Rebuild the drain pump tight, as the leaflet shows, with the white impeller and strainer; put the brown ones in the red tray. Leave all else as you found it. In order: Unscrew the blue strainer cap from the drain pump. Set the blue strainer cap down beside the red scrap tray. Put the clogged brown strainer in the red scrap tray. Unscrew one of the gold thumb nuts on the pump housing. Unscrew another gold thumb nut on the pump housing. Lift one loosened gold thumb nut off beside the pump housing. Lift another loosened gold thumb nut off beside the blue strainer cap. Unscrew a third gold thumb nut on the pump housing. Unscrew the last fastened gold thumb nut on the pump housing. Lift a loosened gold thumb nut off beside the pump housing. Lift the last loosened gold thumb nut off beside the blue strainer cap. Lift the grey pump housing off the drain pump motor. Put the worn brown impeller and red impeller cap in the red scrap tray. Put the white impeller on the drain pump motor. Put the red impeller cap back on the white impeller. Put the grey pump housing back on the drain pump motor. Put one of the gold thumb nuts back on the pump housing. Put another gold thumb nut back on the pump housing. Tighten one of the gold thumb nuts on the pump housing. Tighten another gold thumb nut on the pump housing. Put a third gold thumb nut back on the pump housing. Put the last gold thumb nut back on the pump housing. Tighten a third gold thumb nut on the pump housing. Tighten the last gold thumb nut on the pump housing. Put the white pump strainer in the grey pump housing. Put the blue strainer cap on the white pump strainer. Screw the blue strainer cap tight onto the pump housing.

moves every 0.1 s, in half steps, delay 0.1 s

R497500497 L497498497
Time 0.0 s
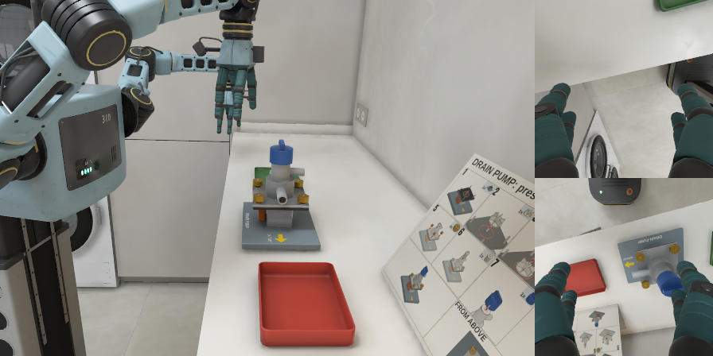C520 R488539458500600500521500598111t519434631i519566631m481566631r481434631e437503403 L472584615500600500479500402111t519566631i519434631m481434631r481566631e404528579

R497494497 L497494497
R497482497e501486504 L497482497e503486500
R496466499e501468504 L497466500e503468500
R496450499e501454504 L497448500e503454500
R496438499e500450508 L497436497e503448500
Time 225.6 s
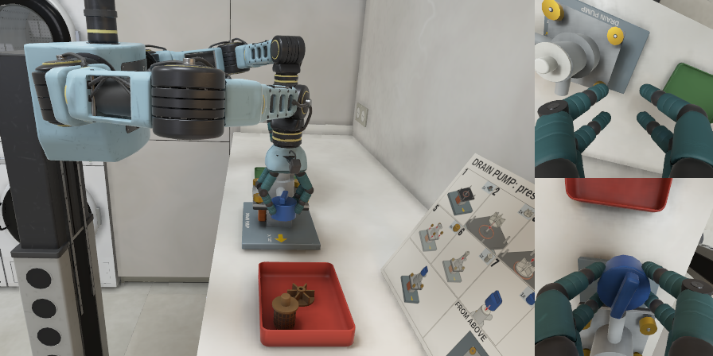C520 R514585449500600500402500482037t519473631i519527631m481527630r481473631e476524381 L515567507501600499463501593032t518524631i519476631m481477631r481524631e477521571

R499392579500456500500i502477492m502477492r502524492 L484542629
R497402589499450501500i502477492m502477492r502524492e534456580 L485542622
R498414598499446501500i502477492m502477492r502524492e533460590 L487538612
R498434598500446500500i502477492m502477492r502524492e527470587 L489530589
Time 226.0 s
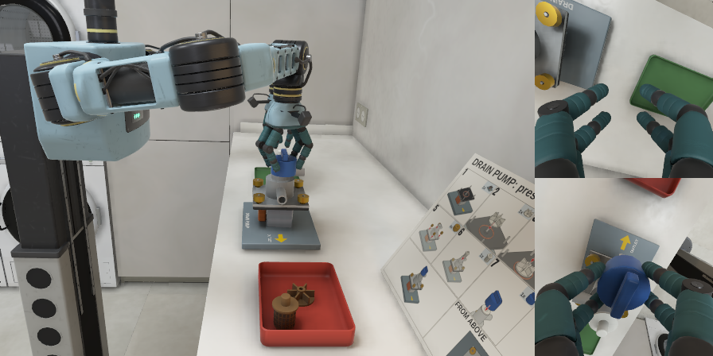C520 R514566463500600500410500456037t519473631i519527631m481527630r481473631e481516391 L513575530500600499463501593032t518524631i519476631m481477631r481524631e465525588

R496458593503448500500i502477492m502477492r502524492e523482586 L491520564
R497480575503458500500i502477492m502477492r502524492 L492510534
R498496554501468499500i502477492m502477492r502524492 L496504513
R499502530501482499500i502477492m502477492r502524492 L497500500
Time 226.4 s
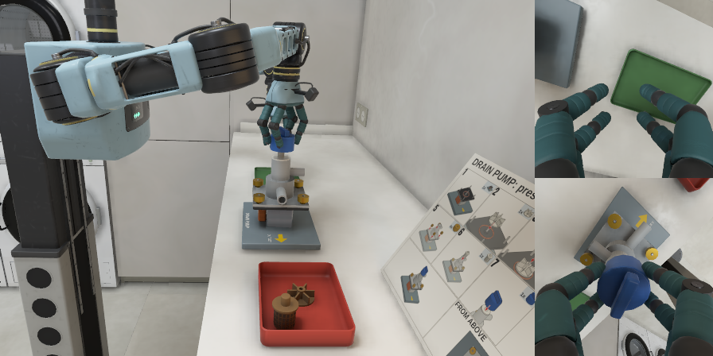C520 R513559479499600500427499431037t519473631i519527631m481527630r481473631e485512407 L511578541500600499463501593032t518524631i519476631m481477631r481524631e457527595

Ri502477492m502477492r502524492 L497498497500500500500
Ri502477493m502477493r502524492
Ri502477493m502477493r502524492 L497498497
Ri502477492m502477492r502524492
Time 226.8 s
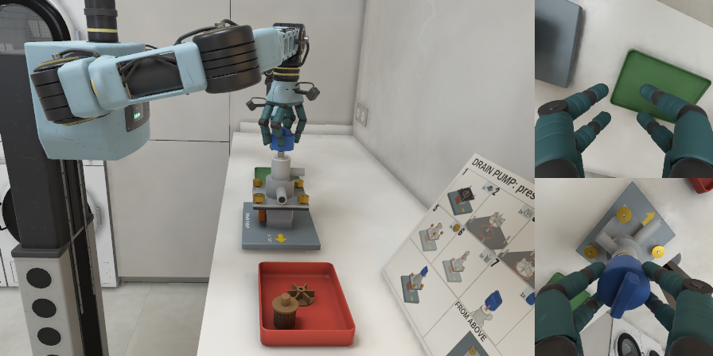C520 R513560482500600500431500427037t519473631i519527631m481527630r481473631e486512411 L511578541500600499463501593032t518524631i519476631m481477631r481524631e457527595

Ri502477492m502477492r502524492
Ri502477492m502477492r502524492
R499500496i502477492m502477492r502524492 L499498496
Ri502477492m502477492r502524492 L498498493
R497500494i502477492m502477492r502524492
Ri502477493m502477493r502524492
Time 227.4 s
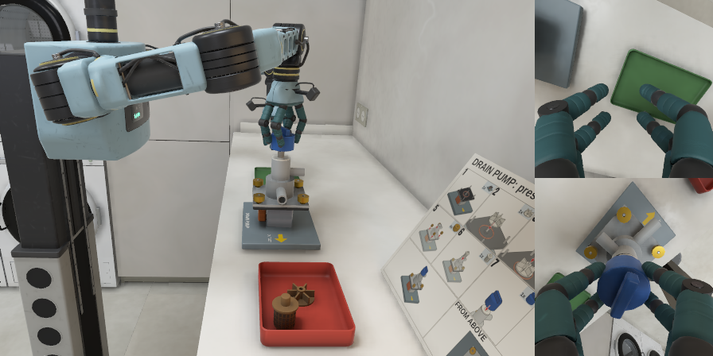C520 R514560482500600500431500427037t519473631i519527631m481527630r481473631e486512410 L511578541500600499463501593032t518524631i519476631m481477631r481524631e457527595

Ri502477493m502477493r502524492
Ri502477492m502477492r502524492
Ri502477492m502477492r502524492
R499500499i502477492m502477492r502524492
R496506499i502477493m502477493r502524492
R496510499i502477493m502477493r502524492
R496512499i502477492m502477492r502524492
